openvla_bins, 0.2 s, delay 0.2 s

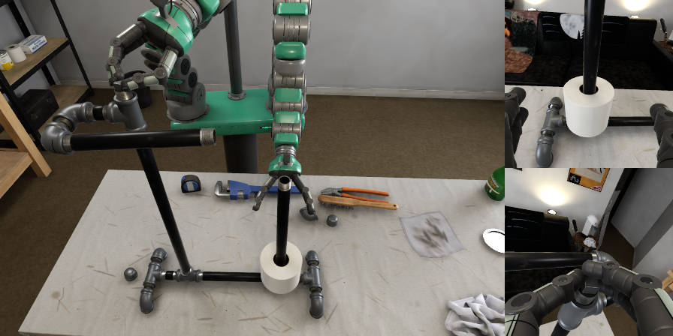R -205 -141 519, -54 79 -30, -83 -55 5, 2, tips 0 -11 144, 12 1 142, -12 15 147. L 85 107 895, -7 91 -40, -99 -4 10, 126, tips 0 75 146, 12 -74 147, -12 -74 147. Camera 925, -4 -72 -70

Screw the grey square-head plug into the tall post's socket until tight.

128 128 128 128 128 128 14 128 127 128 128 129 128 128 129 128 128 128 128 128 128 128 255 128 128 128 128 128 128 128 128 128
